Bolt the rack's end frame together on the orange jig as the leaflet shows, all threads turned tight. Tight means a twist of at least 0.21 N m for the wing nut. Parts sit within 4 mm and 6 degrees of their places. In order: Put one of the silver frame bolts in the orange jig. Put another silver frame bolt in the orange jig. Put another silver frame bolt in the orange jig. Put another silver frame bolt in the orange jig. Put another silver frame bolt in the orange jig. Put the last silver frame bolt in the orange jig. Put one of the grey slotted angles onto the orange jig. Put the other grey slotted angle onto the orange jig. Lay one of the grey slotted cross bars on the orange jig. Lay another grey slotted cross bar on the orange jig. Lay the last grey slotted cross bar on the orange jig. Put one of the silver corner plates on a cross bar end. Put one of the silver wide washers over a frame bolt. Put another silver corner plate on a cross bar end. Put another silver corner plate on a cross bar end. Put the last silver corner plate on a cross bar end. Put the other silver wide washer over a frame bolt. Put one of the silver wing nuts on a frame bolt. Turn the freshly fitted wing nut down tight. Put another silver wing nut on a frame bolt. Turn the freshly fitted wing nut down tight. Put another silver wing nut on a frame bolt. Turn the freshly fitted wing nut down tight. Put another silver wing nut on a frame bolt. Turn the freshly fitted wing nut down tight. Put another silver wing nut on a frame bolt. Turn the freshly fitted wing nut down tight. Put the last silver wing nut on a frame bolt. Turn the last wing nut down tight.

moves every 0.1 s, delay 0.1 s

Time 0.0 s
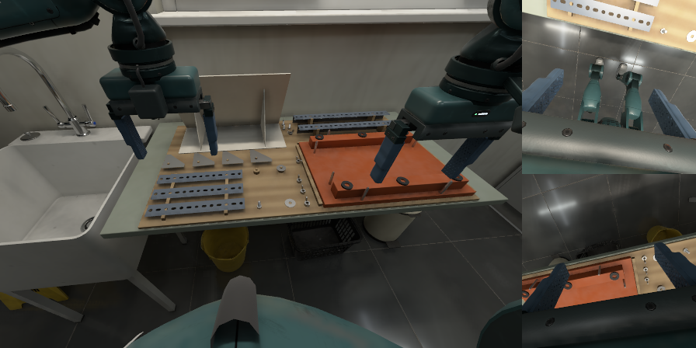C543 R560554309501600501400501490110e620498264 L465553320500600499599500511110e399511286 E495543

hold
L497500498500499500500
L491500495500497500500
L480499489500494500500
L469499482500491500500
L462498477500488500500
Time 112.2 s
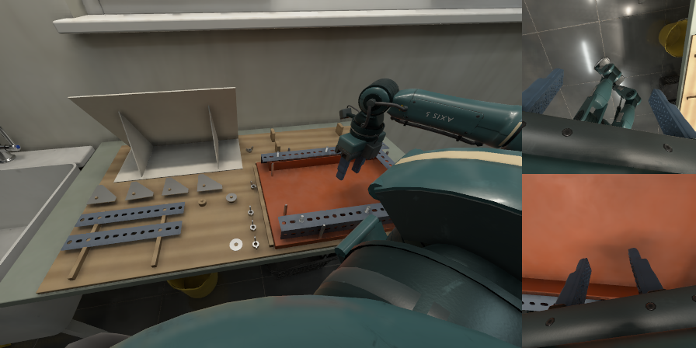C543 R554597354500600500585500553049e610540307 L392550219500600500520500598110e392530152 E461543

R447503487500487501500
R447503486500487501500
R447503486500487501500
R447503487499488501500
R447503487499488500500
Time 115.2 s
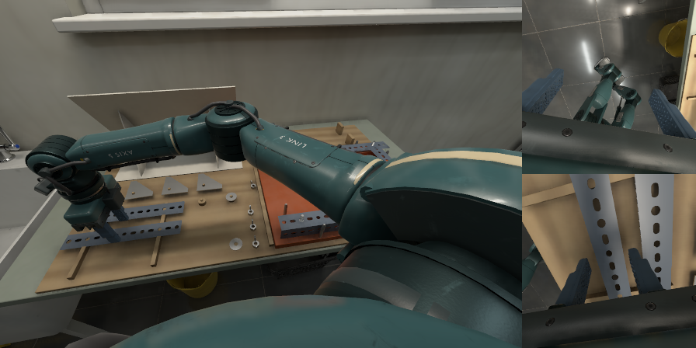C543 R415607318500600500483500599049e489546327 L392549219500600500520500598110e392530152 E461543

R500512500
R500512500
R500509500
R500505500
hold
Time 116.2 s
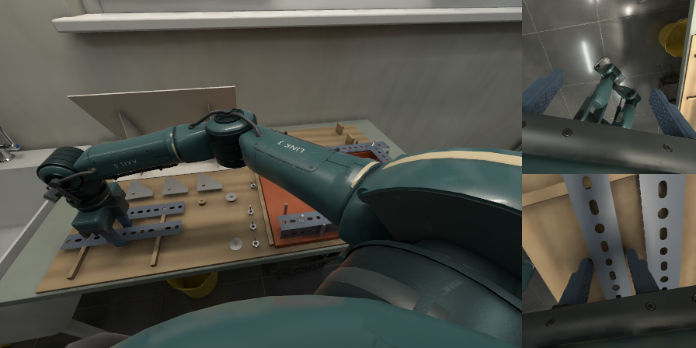C543 R415613318500600500484500599039e488549326 L392549219500600500520500598110e392530152 E461543

hold
hold
R501493501
R504485501500501500500
R517477504500505501500
R531474507500509500500
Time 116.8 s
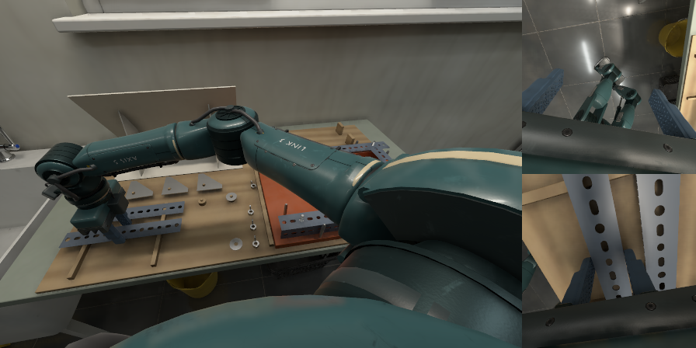C543 R417609318500600500485500599039e492546330 L392550219500600500520500598110e392530152 E461543

R542478510500512500500
R548483511500513499500
R551488512499514499500
R552491512499515499500
R553492512500515499500
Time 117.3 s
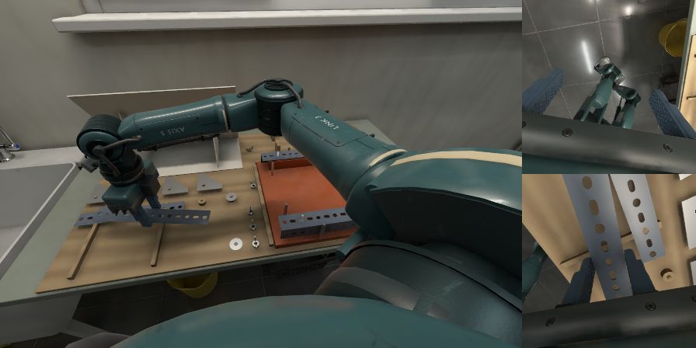C543 R441599324500600500509500600039e516541344 L392549219500600501520499598110e392530152 E461543

R553492512500515499500e552491513
R552493512500515500500
R552493512500515500500
R553493512500515499500
R553492512500515499500
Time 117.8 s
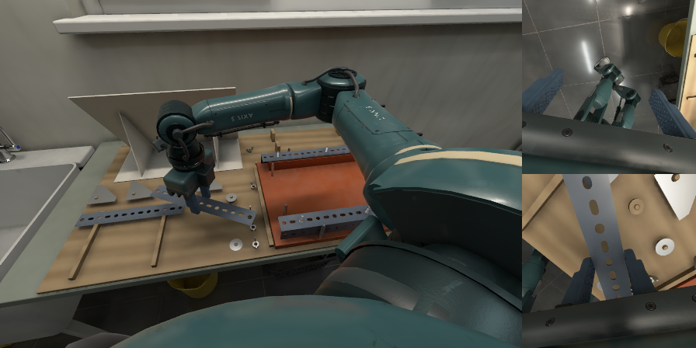C543 R470596331499600500537500593039e545539348 L392550219500600500520499598110e392530152 E461543

R552493512499514499500
R552493512499515499500
R552493512500515499500
R552492512501514499500
R552492512500515500500
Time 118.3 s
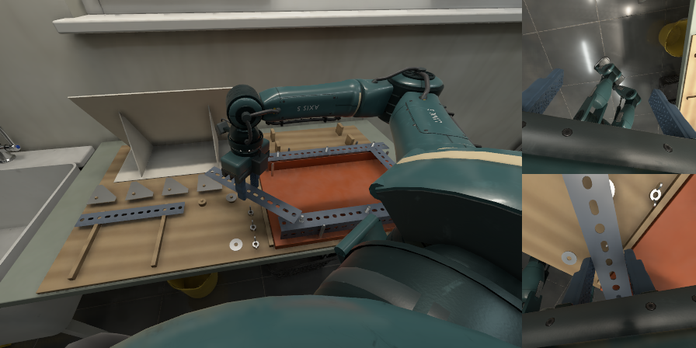C543 R498592337500600500561500579039e576538341 L392550219500600500520499598110e392530152 E461543

R552493512500515500500
R552493512500514499500
R551493512500514499500
R551493512500515499500
R552493512500515499500
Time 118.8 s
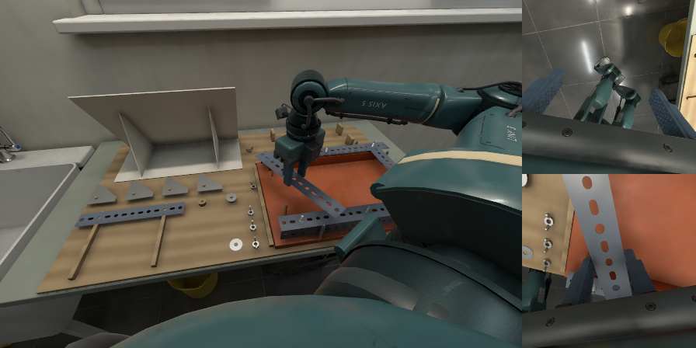C543 R527589344499600500581500559039e601539322 L392550219500600500520499598110e392530152 E461543

R552492512500514499500e528504462
R552492512500514499500e522506463
R552493512500515499500e519507465
R551494512501515500500
R549496511501514500500
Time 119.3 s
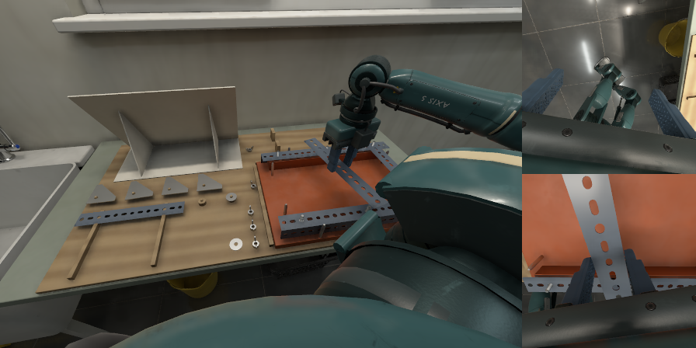C543 R555585351500600500594501534039e613542302 L392550219500600500520499598110e392530152 E461543

R545499510500512499500
R532502507500509499500
R519505504500506499500
R508503502e501503497
hold
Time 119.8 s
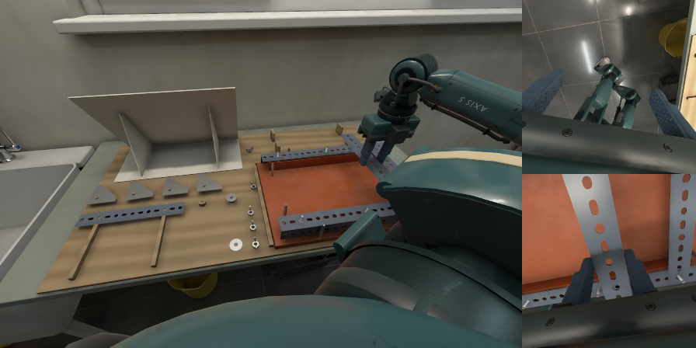C543 R573586355500600500599500517039e616542295 L392550219500600500520500598110e392530152 E461543

hold
hold
R500500500
R499500500
R496502501
R490504503
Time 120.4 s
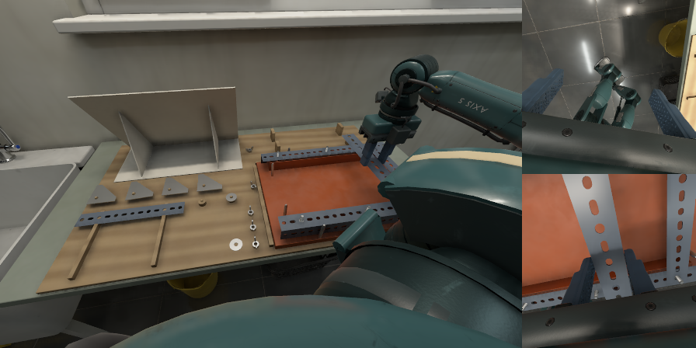C543 R572586355500600500599500517039e616542295 L392550219500600500520500598110e392530152 E461543

R481508505500500501500
R474512507
R474516507
R478518506500501500500
R488516503
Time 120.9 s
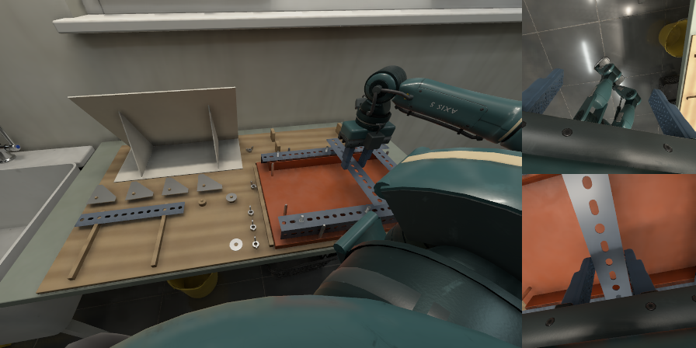C543 R560593359500600500599500517039e612541304 L392550219500600500520500598110e392530152 E461543

R497512500500500501500
hold
R500501500
hold
hold
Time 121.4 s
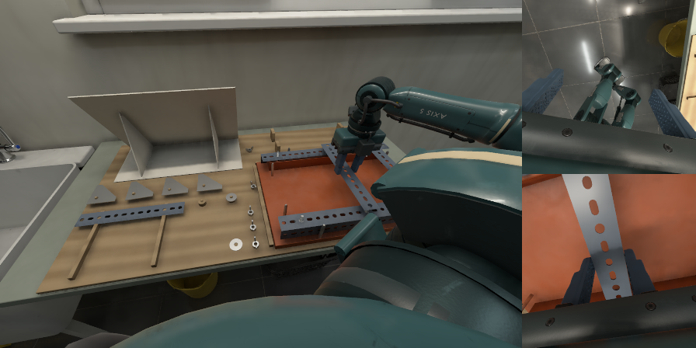C543 R559597359499600500599501517039e612540305 L392550219500600500520500598110e392530152 E461543

hold
R501501500
R501502500
R501503500
R500504500
R500505500
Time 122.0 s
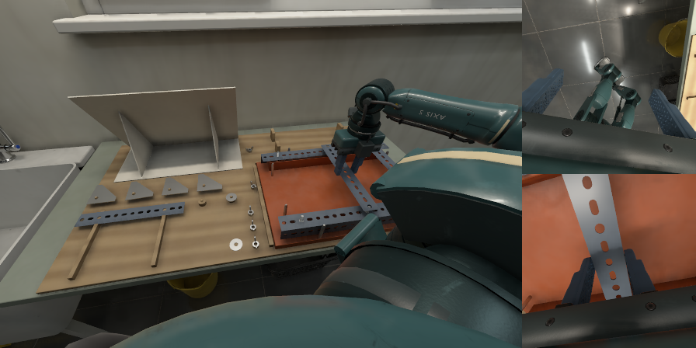C543 R560598359499600500599501517039e612540305 L392550219500600500520500598110e392530152 E461543

R500504500
R500504500
R500504500
R500504500
R500504500
